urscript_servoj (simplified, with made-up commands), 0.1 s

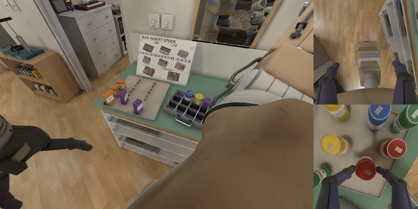R joints 14 117 -118 89 8 21 -52, -105 -718 105, -10 -10 -99, -69 73 0, 47, tips 0 -32 146, 0 31 147. L joints 123 -3 -87 101 -84 32 -73, 283 24 310, 0 0 -100, 0 -100 0, 126, tips 0 75 146, 0 -74 147. Torso joints 502. Base. Head -50 48. Camera 69 -65 609, 43 -51 -75, -77 -64 0
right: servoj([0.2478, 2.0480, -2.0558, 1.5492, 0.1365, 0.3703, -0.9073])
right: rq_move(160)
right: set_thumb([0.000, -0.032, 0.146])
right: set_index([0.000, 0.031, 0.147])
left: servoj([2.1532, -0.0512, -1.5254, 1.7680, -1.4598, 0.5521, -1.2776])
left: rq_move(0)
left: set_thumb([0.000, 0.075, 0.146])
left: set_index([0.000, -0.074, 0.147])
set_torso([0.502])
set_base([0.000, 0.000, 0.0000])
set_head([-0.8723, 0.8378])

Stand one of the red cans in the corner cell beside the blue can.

right: servoj([0.1556, 2.1837, -1.9415, 1.6236, 0.0988, 0.4398, -0.9166])
right: rq_move(190)
right: set_thumb([0.000, -0.019, 0.143])
right: set_index([0.000, 0.013, 0.142])
left: servoj([2.1524, -0.0497, -1.5257, 1.7689, -1.4594, 0.5515, -1.2781])
set_base([0.000, 0.000, -0.0001])
